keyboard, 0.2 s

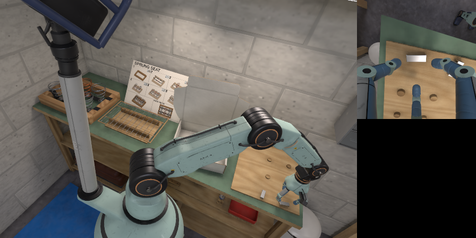R 567 881 479, 0 100 -1, -77 0 64, 65, tips 0 -41 147, 35 20 146, -35 20 146. Base. Camera 1715, 5 67 74, 100 -7 0

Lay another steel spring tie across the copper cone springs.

> f5
